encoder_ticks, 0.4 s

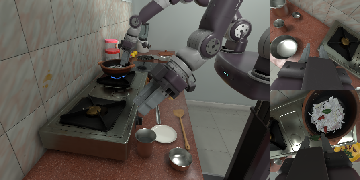R joints -5 41 24 61 1 38 10, 622 -134 245, 27 4 -96, -8 -99 -6, 43. L joints 24 4 40 115 0 -24 1, 457 367 281, 64 29 -71, 42 -91 1, 34. Torso joints 871. Base. Camera 415 739 511, 14 -88 -44, -99 -17 2
1988,2509,2322,2745,2059,2482,2158,43,2324,2098,2504,3356,2049,1770,2056,34,871,0,0,2048

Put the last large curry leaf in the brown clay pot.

2066,2657,2249,2596,2050,2516,2061,42,2324,2098,2504,3357,2049,1770,2056,34,871,0,0,2048
